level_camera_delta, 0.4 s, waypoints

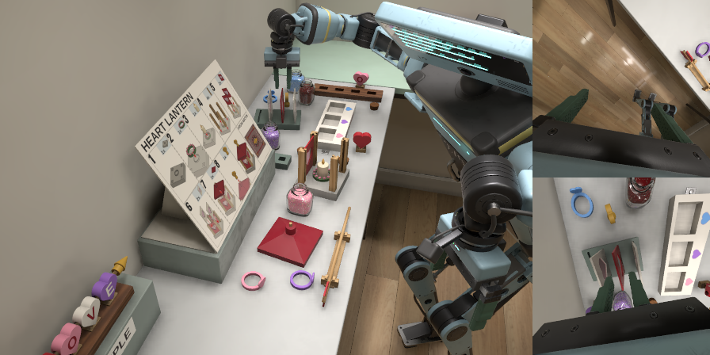R 33 743 1452, 1 100 0, 99 -1 -11, 27. L 282 621 494, 0 100 0, -22 0 97, 110. Base. Camera 889, -2 61 79, 100 3 0

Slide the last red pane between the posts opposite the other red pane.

R499560500500500500500 B500500500
